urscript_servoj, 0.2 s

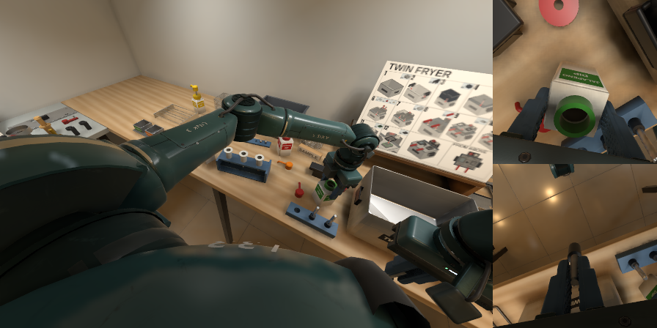R joints 104 48 -101 137 -84 82 -85, 298 -150 190, 0 0 -100, 13 99 0, 9. L joints 83 5 -98 64 -93 79 13, 520 -10 77, 0 1 -100, -74 -67 0, 56. Torso joints 470. Base. Camera 96 44 538, 57 38 -73, 55 -83 0
servoj([1.8147, 0.8419, -1.7713, 2.3927, -1.4738, 1.4388, -1.4800]) # right
rq_move(233) # right
servoj([1.4416, 0.0839, -1.7092, 1.1249, -1.6268, 1.3874, 0.2200]) # left
rq_move(126) # left
set_torso([0.470])
set_base([0.000, 0.000, 0.0000])

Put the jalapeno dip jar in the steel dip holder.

servoj([1.8152, 0.8396, -1.7708, 2.3934, -1.4734, 1.4391, -1.4771]) # right
rq_move(237) # right
servoj([1.4780, 0.1375, -1.6889, 1.1846, -1.6015, 1.4201, 0.1929]) # left
rq_move(131) # left
